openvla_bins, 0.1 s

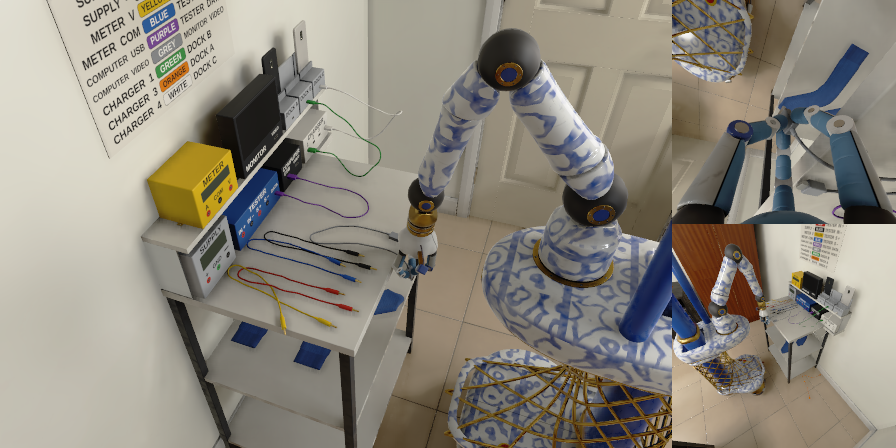R 183 109 1295, -1 68 74, -87 -37 34, 10, tips 0 -4 144, 16 8 146, -14 7 146. Base. Camera 1749, -4 -74 -67

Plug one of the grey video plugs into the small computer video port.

136 120 119 122 147 136 0 128 128 128 128 128 128 128 128 128 128 128 128
